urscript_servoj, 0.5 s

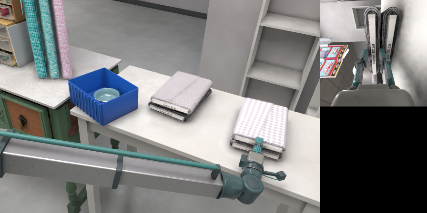R joints 62 79 284 284 95 -66 -13, 753 -874 57, 100 6 0, 0 0 -100, 30. Torso joints 670. Base. Camera -162 -865 776, 76 33 -57, 43 -90 6
servoj([1.0786, 1.3722, 0.284, 0.284, 1.6619, -1.1467, -0.2205])
rq_move(176)
set_torso([0.670])
set_base([0.000, 0.000, 0.0000])

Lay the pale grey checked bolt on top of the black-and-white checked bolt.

servoj([1.1021, 1.3733, 0.278, 0.278, 1.6548, -1.1689, -0.2171])
rq_move(175)
set_base([0.000, 0.000, -0.0004])
